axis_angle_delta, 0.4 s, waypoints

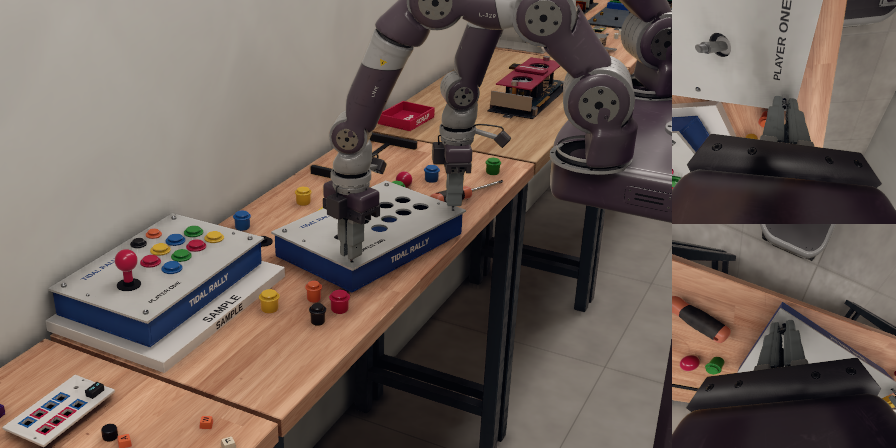R 364 22 85, 0 0 -100, -50 87 0, 8. L 438 310 85, 0 0 -100, -96 26 0, 8. Base. Camera -302 1646 893, 45 -78 -44, -87 -50 -1

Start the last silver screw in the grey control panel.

right position: 0.0 0.0 -0.7; rotation: 0.57 -0.80 0.19 0.1; gripper: 0.0
left position: 0.0 0.0 -0.6; rotation: 0.57 -0.81 -0.15 0.1; gripper: 0.0
base: 0.0 0.0 0.0
